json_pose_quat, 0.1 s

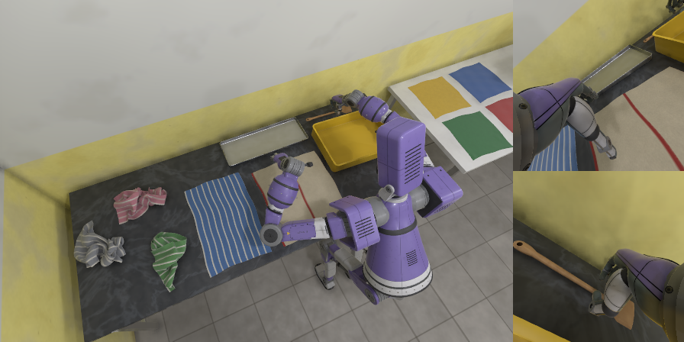R 766 -188 28, 0 0 -100, 100 -4 0, 14, tips 17 27 107, 18 67 108, 6 44 74, -10 40 66. L 461 301 139, 0 0 -100, -100 0 0, 96, tips 15 12 123, 21 -106 124, 4 -106 125, -12 -107 122. Base. Camera -110 668 1308, 45 -18 -87, -37 -93 0
{"right": {"position": [0.766, -0.188, 0.028], "rotation": [0.000, -0.720, -0.694, 0.001], "gripper": 0.014, "thumb": [0.017, 0.027, 0.107], "index": [0.018, 0.067, 0.108], "middle": [0.006, 0.044, 0.074], "ring": [-0.010, 0.040, 0.066]}, "left": {"position": [0.461, 0.301, 0.139], "rotation": [0.000, 0.707, -0.707, 0.000], "gripper": 0.096, "thumb": [0.015, 0.012, 0.123], "index": [0.021, -0.106, 0.124], "middle": [0.004, -0.106, 0.125], "ring": [-0.012, -0.107, 0.122]}, "base": [0.000, 0.000, 0.000]}

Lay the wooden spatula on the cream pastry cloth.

{"right": {"position": [0.766, -0.188, 0.022], "thumb": [0.018, 0.026, 0.107], "index": [0.017, 0.067, 0.108], "middle": [0.006, 0.044, 0.075]}}
